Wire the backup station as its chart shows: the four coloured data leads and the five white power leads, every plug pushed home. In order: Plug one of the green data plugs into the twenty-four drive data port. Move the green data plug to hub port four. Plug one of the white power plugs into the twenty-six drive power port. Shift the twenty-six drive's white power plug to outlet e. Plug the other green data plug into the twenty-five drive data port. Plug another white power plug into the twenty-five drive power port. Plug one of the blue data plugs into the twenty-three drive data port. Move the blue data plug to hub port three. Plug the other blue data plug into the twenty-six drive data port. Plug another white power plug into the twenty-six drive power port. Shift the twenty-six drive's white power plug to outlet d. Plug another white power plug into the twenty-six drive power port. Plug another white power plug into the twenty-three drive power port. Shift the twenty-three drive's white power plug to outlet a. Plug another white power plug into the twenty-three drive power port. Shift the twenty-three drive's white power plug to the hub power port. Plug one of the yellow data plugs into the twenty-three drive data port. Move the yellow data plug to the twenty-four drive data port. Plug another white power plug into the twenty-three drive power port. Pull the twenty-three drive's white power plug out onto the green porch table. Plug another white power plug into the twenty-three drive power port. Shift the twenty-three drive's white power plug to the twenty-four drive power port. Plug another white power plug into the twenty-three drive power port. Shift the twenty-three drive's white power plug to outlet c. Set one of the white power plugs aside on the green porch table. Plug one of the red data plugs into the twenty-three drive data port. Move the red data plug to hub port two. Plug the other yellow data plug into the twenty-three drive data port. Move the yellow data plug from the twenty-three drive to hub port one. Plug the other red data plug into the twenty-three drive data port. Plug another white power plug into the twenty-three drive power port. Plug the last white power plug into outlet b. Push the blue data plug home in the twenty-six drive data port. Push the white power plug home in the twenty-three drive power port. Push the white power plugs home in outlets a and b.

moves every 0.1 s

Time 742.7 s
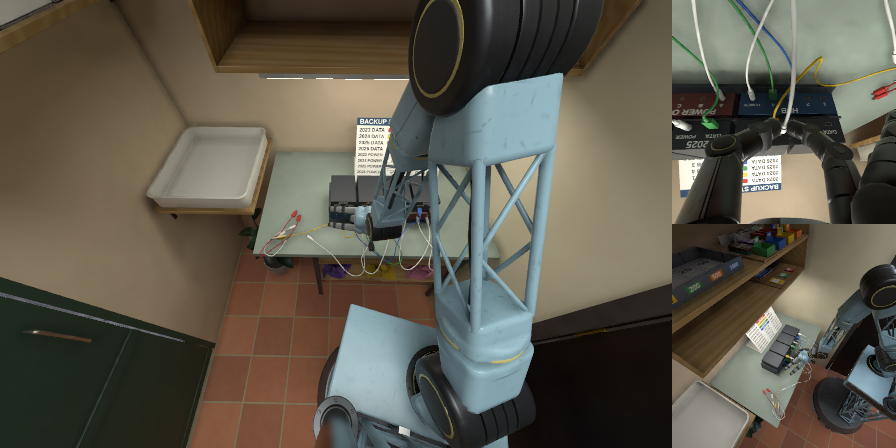C557 R528688383492577563400491498005t500485675i530627655m500513677r470626655e534522317

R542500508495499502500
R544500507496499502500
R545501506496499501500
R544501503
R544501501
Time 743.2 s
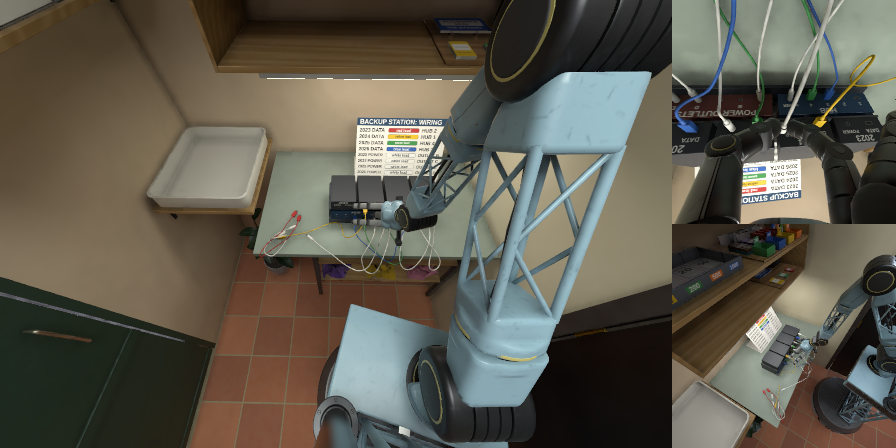C557 R550689386489581558401489497005t500485675i530627655m500513677r470626655e555521318

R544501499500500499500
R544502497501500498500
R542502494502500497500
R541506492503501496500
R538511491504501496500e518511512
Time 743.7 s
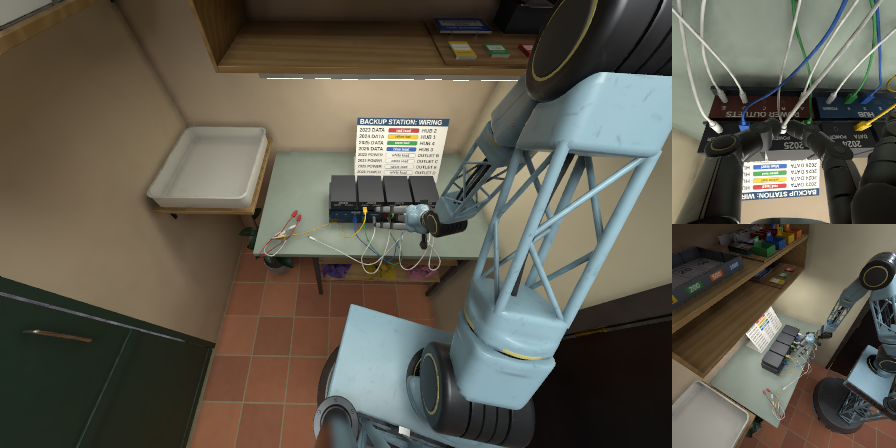C557 R572691384493579561400493497005t500485675i530627655m500513677r470626655e568522319

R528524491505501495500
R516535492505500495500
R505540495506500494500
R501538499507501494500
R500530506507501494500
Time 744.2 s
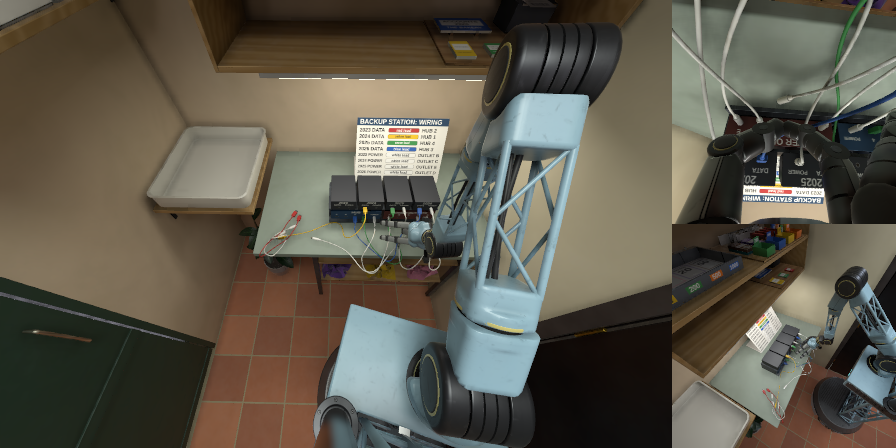C557 R578706381499574567400501497000t500489673i530627655m500505674r470626655e570540339

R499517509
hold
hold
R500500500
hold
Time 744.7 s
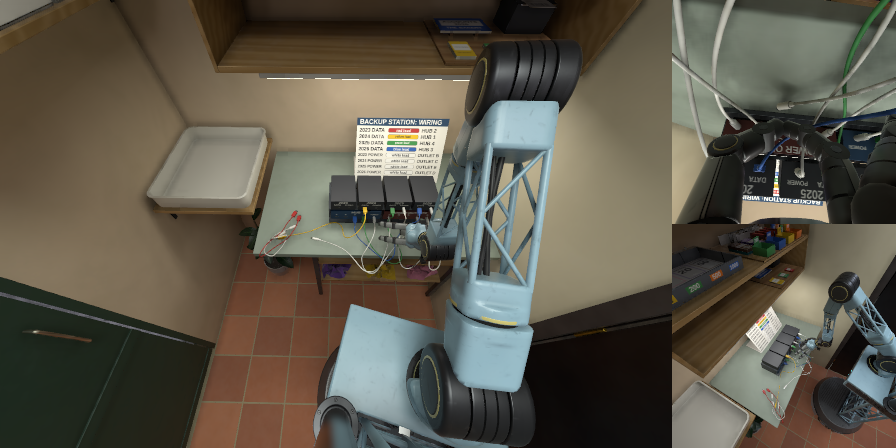C557 R578710384502571570400505498000t500489673i530627655m500505674r470626655e568546344

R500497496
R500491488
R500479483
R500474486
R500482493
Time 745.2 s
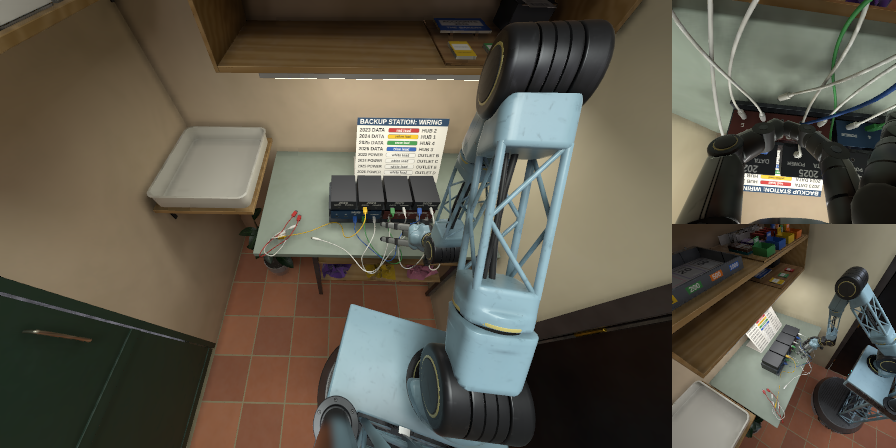C557 R578703379502571570400505498000t500489673i530627655m500505674r470626655e567539339

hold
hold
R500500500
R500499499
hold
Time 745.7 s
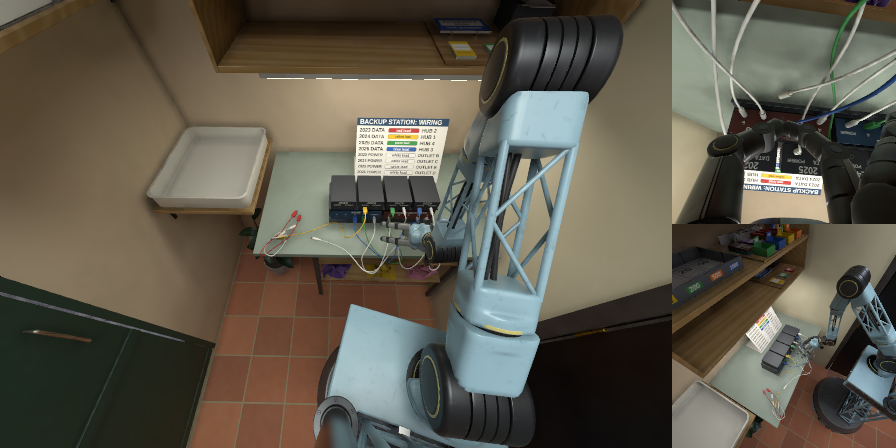C557 R578702378502571570400505498000t500489673i530627655m500505674r470626655e567538337

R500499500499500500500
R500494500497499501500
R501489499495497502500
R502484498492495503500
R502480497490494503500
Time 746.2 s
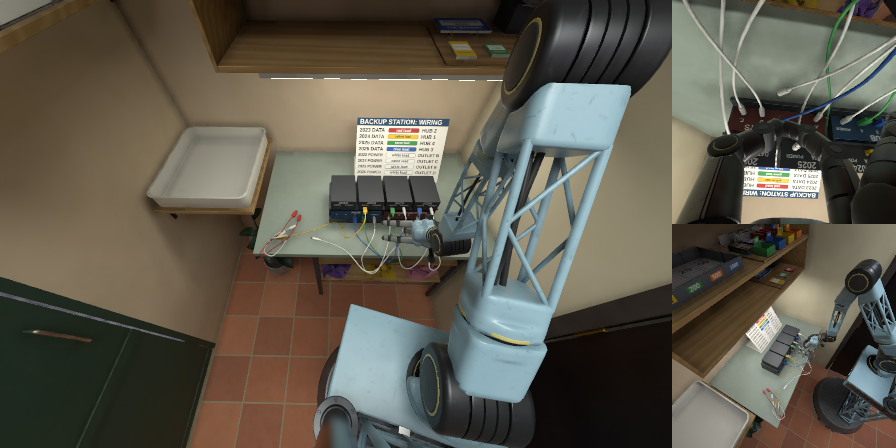C557 R578697377497577564400502493000t500489673i530627655m500505674r470626655e569531330

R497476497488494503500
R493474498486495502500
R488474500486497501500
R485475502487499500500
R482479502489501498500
